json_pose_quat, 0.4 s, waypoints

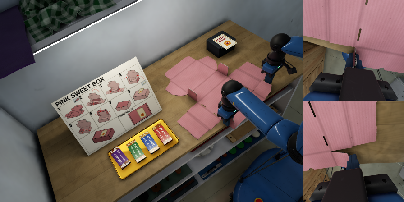R 350 -174 41, -1 0 -100, -5 -100 0, 0. L 361 124 21, 0 1 -100, -5 -100 -1, 7. Base. Camera 82 612 927, 55 -30 -78, -66 -72 -19
{"right": {"position": [0.350, -0.174, 0.041], "rotation": [0.001, -1.000, 0.025, 0.004], "gripper": 0.000}, "left": {"position": [0.361, 0.124, 0.021], "rotation": [0.003, -1.000, 0.027, 0.001], "gripper": 0.007}, "base": [0.000, 0.000, 0.000]}

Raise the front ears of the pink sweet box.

{"right": {"position": [0.351, -0.148, 0.061], "rotation": [0.000, -1.000, 0.029, -0.001]}, "left": {"position": [0.361, 0.126, 0.019], "rotation": [0.002, -1.000, 0.028, 0.000], "gripper": 0.000}, "base": [0.000, 0.000, 0.001]}
